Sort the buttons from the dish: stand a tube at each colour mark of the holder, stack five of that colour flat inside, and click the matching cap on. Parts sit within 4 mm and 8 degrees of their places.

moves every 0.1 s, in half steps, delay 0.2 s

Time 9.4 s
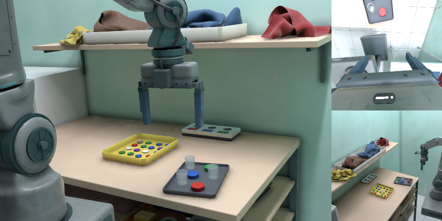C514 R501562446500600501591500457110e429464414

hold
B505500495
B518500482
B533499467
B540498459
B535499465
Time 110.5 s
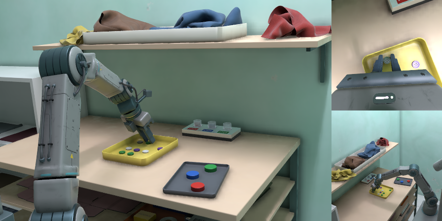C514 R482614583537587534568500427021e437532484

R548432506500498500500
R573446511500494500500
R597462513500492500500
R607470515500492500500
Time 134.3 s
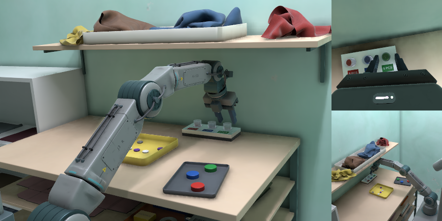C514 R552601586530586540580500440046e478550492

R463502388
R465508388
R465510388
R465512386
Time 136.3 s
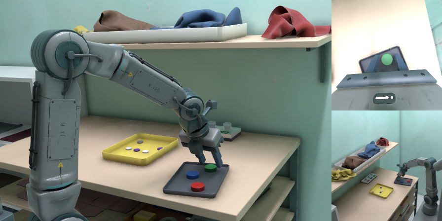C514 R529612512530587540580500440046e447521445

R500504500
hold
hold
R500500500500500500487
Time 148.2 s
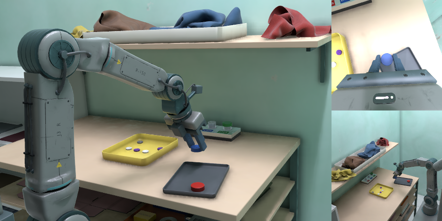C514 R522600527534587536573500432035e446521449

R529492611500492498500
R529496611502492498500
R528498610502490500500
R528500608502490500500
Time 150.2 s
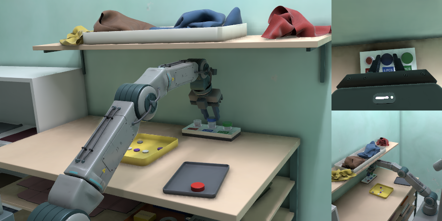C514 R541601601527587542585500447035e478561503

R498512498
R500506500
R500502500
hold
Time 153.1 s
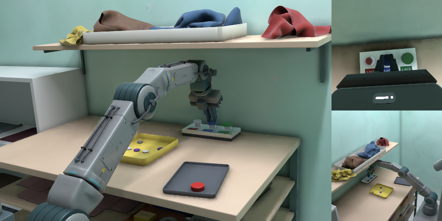C514 R541602601528586544585500447014e477559502

hold
hold
R500510500
R500486500
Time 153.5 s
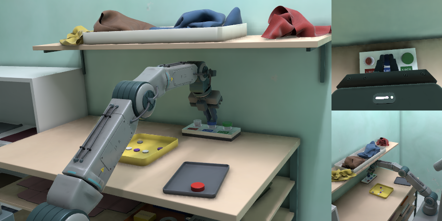C514 R541602601528585545585500447014e477559502

R502482502
hold
R500498500
hold
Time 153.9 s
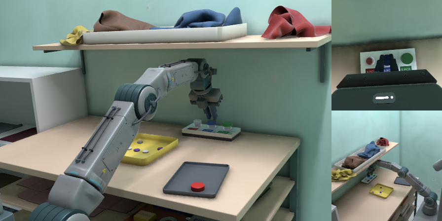C514 R541600601527586543585500447014e478561503

hold
hold
R494496475500502500532
R489494447500504500500
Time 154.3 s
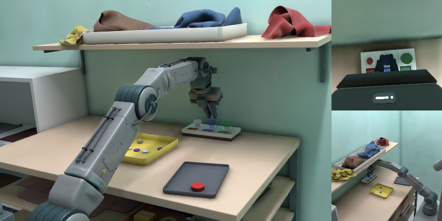C514 R541600601527587542585500447014e478561503

R483490412500508500500
R480498395500512500500
R475500384500512500500
R476502382498512500500
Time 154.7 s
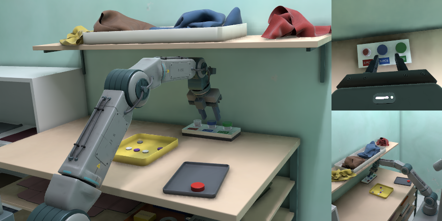C514 R538599586529586541582500442046e471544490

R478506382498512502500
R478506382498512502500
R476506382498512502500
R475506384498512500500
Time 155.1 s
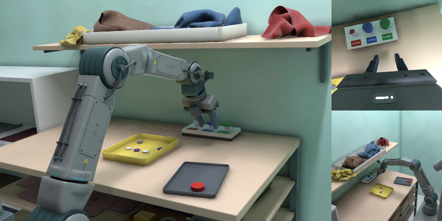C514 R534599562532586539576500436046e461530472

R477508384500512500500
R477508384500512500500
R477510384498512502500
R475510384498512502500
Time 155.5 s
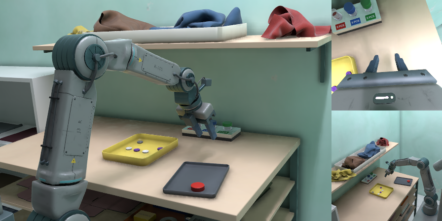C514 R529601538536586536571500429046e451523456

R478510382498514500500
R477512384500514500500
R477514386500512500500
R477516384498512502500
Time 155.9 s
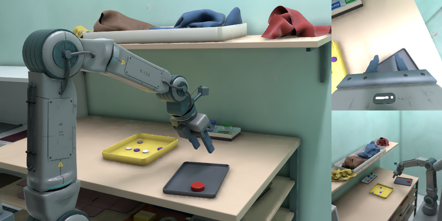C514 R524603515539586532564500423046e440520441

R477518384498512502500
R479520389498512500500
R482524407500510500500
R487526433500508500500
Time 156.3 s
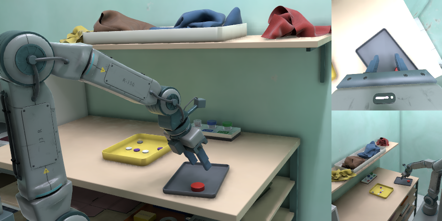C514 R519607491541586529557500418046e430521428

R494518464
R498506486
R500500498
hold
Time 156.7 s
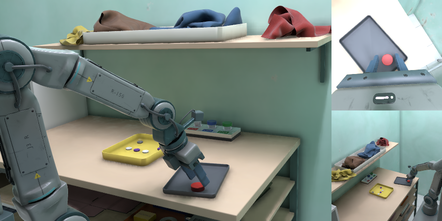C514 R517610482542586528554500416046e426521424

hold
hold
R500508500
R498516500
R498520500
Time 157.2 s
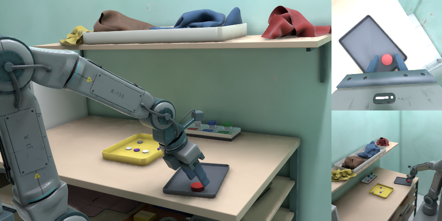C514 R517611482542586527554500416046e426521424

R500514500
R500508500
R500504500
hold
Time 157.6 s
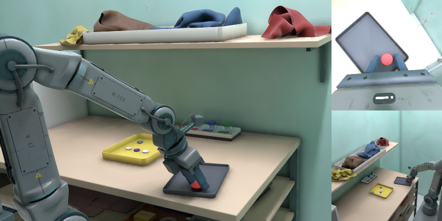C514 R517614482542586527554500416046e427521425

hold
R500500500500500500487
hold
hold
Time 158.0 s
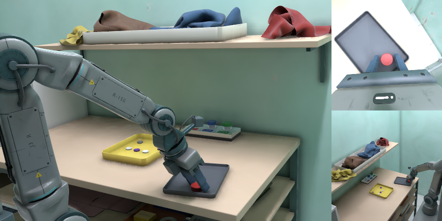C514 R517614482542586527554500416046e427521425

hold
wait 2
R501472516500498500500
R504448537500496500500
R507440566500492500500
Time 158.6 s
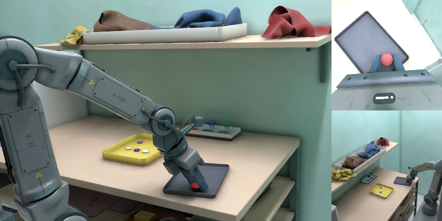C514 R517614482542586527554500416036e427521425

R509452591500490500500
R510464607500486500500
R509472613500486500500
R508480615500486500500
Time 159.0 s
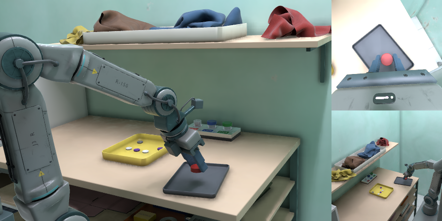C514 R518603497541586530559500419036e432520430

R508484617500486500500
R510488615502486500500
R510490615502486500500
R508494615500486500500
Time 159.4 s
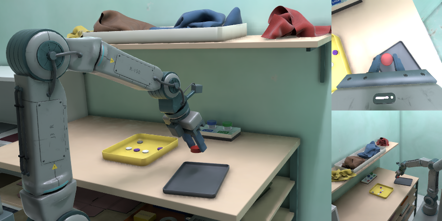C514 R520599520537587533567499426036e442520443

R508496615500486500500
R508498615502486500500
R510498615502486498500
R510500615502486498500
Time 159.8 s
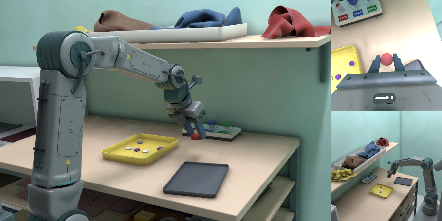C514 R522598544533587536574500433036e451524459

R511502614500486500500
R511504614500486500500
R508504615502486500500
R508506615502486500500
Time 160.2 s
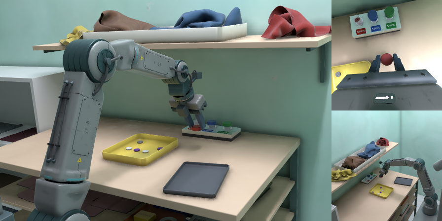C514 R525598567530587539580500440036e460531475

R511506614502486500500
R510508615502488498500
R509508611502488498500
R506510594502488500500
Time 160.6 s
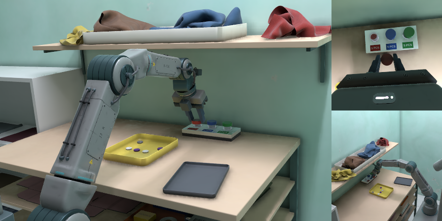C514 R527599591525587542586500448036e468545493

R508510568502492500500
R506504536
hold
hold
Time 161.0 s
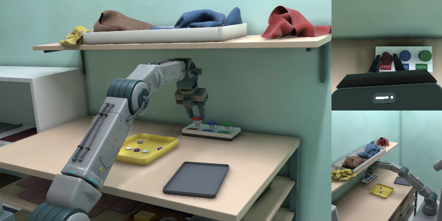C514 R528601608522587544589500454036e474561506

hold
R500508500
R500514500
R500516500
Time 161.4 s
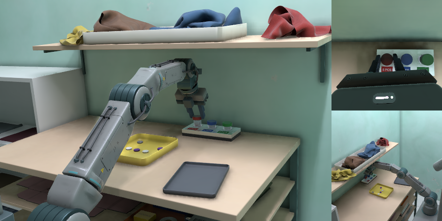C514 R528601609523587545589500454036e473561505

R500512500
hold
R500502500
hold
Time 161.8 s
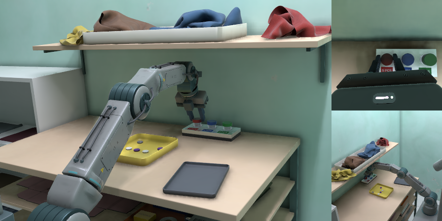C514 R528604609523587545589500454036e473560505

hold
R500500500500498500507
hold
R500500500500500500500
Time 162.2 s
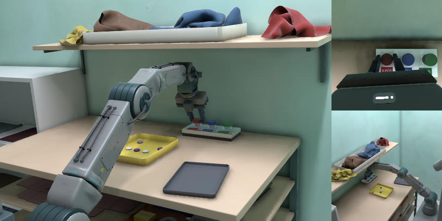C514 R528604609523586545589500455040e473560505

R500500500
R502492500
R504480503
R501476504
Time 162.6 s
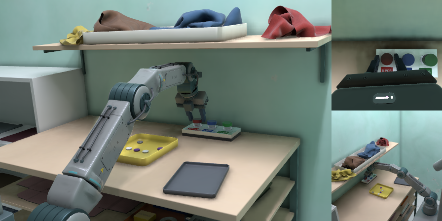C514 R528604609523587545589500455043e474561505

hold
R500496500
hold
hold
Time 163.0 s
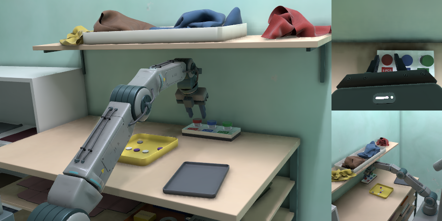C514 R528601609523587545589500455043e474562506

hold
R500500500500500500471
hold
hold
hold
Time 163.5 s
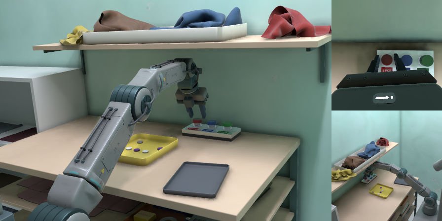C514 R528601609523587545589500455013e474562506

hold
R500504500
R500510500
R500516500
R500520500
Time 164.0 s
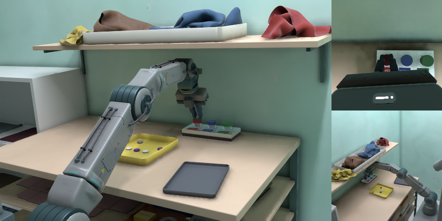C514 R528602609523587545589500455014e474562506

R500530500
R500538500
R500540500
hold
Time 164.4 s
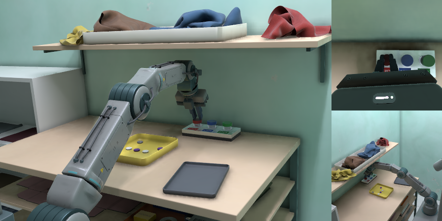C514 R528602609524585547589500455014e473560505

hold
R500510502
R500488502
R500482502
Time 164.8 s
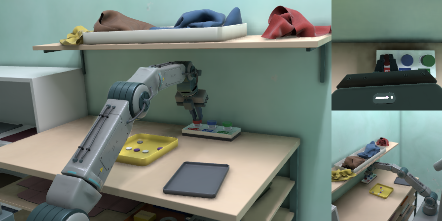C514 R528602609524585546589500455014e473560505

hold
hold
hold
R499484496500500500540
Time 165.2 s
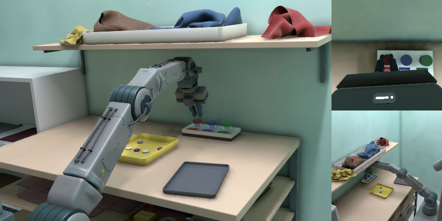C514 R528600609523587545589500455014e474562506

R494472489500500500540
R485474471500500500535
R476486453
R468494438
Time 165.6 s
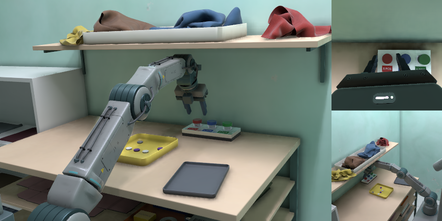C514 R527596607523587545589500455059e473558504

R465500433
R463502431
R465500433
R471494442
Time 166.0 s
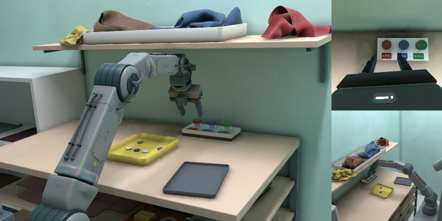C514 R520596594523586545589500455060e466542490

R479494458
R490496478
hold
hold
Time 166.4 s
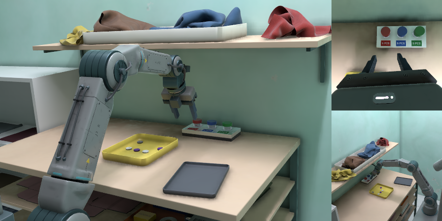C514 R515595585523586545589500454060e461535481

hold
hold
hold
hold
